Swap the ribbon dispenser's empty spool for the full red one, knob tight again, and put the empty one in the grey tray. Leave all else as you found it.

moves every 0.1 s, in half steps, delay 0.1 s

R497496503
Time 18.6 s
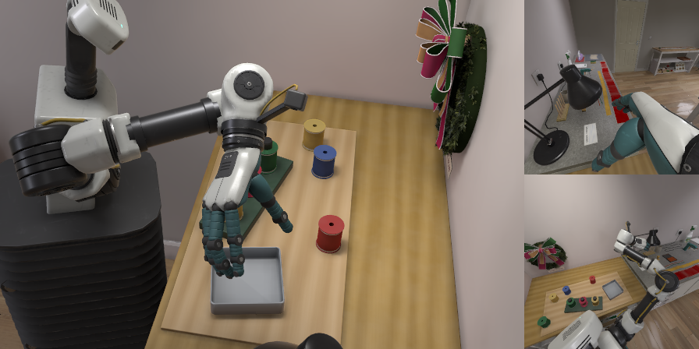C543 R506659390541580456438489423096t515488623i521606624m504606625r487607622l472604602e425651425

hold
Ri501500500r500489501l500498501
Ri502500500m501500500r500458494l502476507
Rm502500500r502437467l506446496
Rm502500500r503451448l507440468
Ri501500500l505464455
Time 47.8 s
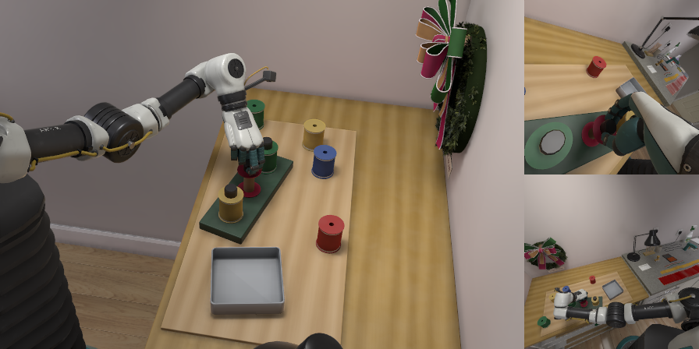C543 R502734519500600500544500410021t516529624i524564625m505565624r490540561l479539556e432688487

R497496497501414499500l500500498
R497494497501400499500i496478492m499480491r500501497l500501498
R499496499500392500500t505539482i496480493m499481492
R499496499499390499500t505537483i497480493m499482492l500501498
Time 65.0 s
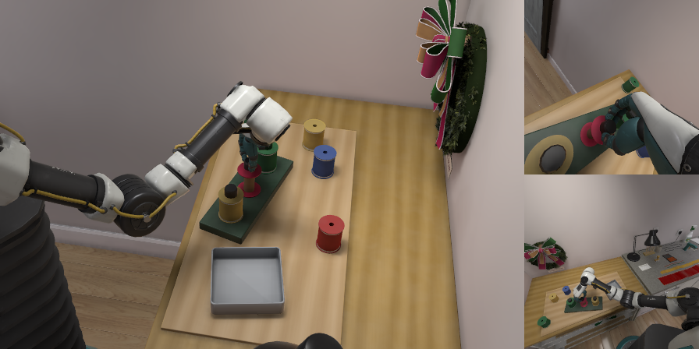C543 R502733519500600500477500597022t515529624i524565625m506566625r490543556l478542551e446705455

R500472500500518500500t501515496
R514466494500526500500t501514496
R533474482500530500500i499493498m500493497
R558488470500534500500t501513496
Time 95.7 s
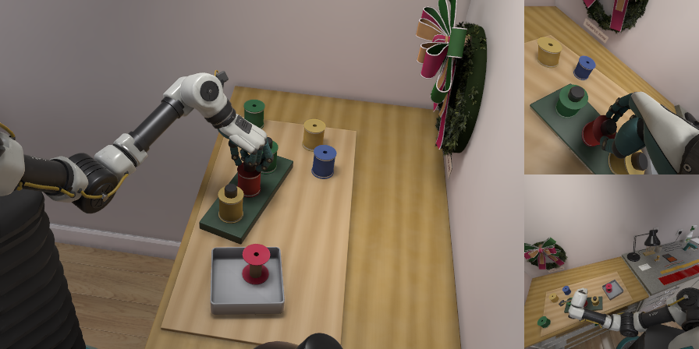C543 R502734519500600500599500490035t515522624i524572625m506572625r490540565l478540558e420710474

R497496500499386499500r500500501
R499496499500386500500
R497496500500388500500
R497496500500388500500l500499500
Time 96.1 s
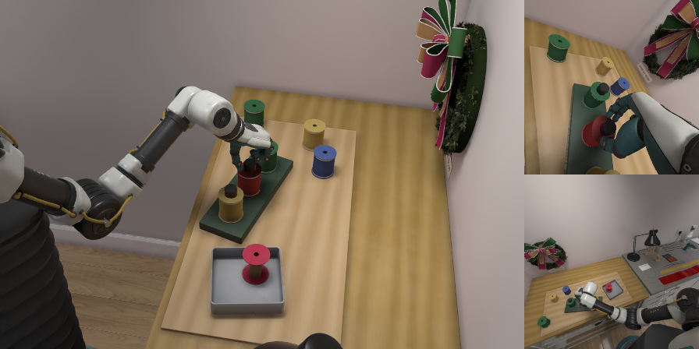C543 R502734519500600500578500562035t515522624i524572625m506572625r490540566l479540559e423717463

R496496502500386500500
R497496500499386501500
R497496500499388501500
R499496499500388503500
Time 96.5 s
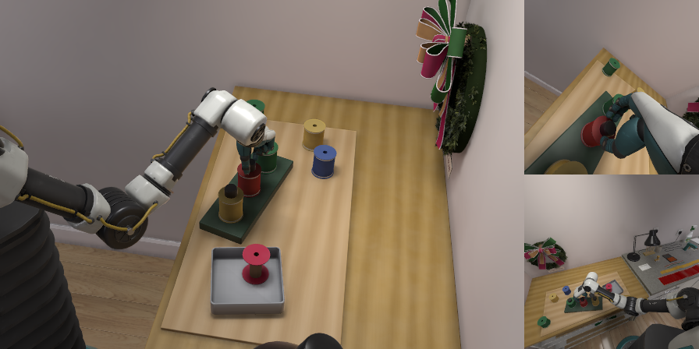C543 R502734519501600499513501599035t515522624i524572625m506572625r490540566l479539559e437713454

R499496499500392503500
R499496499500400503500
R494494500500414500500
R494494500500436500500t500504500i500495500m500495500
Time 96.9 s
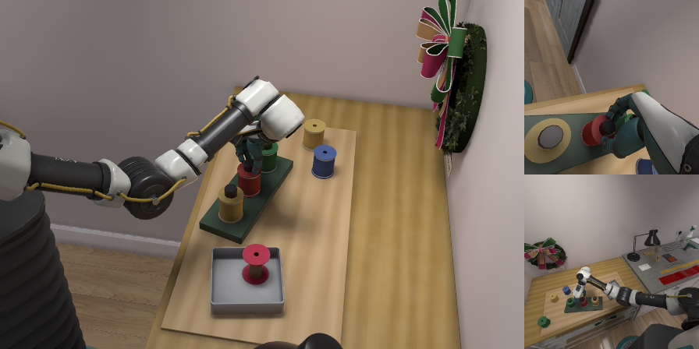C543 R502734519500600500445500583035t515522624i524572625m506572625r490540566l479539559e450698459

R496494499500464500500
Rt500504500i500495500m500495500
Rt500505499i499498499m500498499
R496496499t501519495i499492498m500493497r500500498l500501498
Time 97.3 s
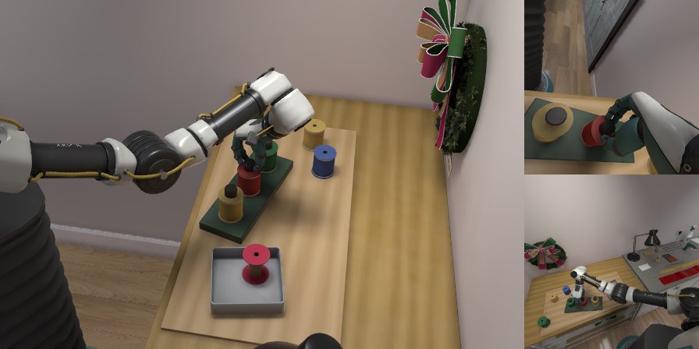C543 R502734519500600500428500569027t515524624i524567625m506567625r490540566l479539559e454687466

Rt503532488i498486495m500487494r500500497l501500497
Rt504535485i498483494m499485493r500500497l501501497
Rt505536483i497481493m499484493r500500497l501501497
R494494500500516500500t505534485i497482494m499485494r500500497
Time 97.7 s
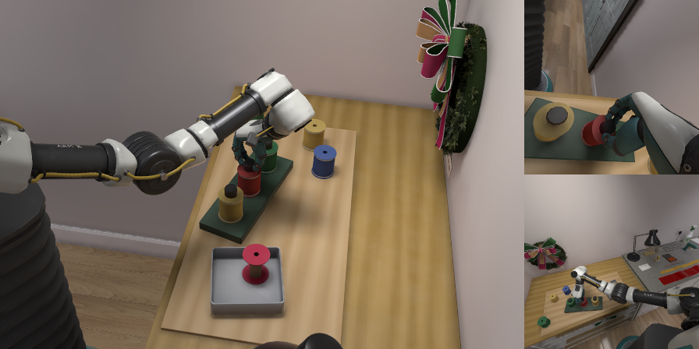C543 R502734519500600500428500569021t515528623i524565625m506564624r490540563l479539557e454688466

R496496502500540500500t504532486i498484494m500487494r500500497l500500498
R496496502501566499500t504527489i498487495m500490495r500500497l500500498
R494496500501586499500t502522492i498489497m500492497l500500498
R493496502500598500500t501518495i498491498m500494498r500501497l500501498
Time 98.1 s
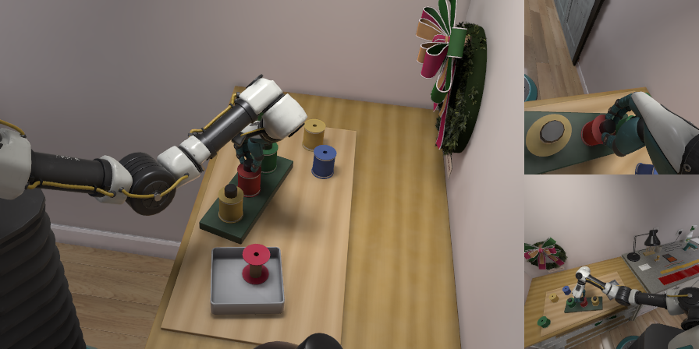C543 R502734519500600500452500588021t516528623i523565625m505564624r490540559l479540553e451696460

R494496503500606500500t501517495i499491498m501495498
R494496503500612500500t502515496i499492498l500501499
R496496502501614499500t502514496i499494498m500496498r499501499l500501499
R496496502501616499500t503516495i499493498m500495498
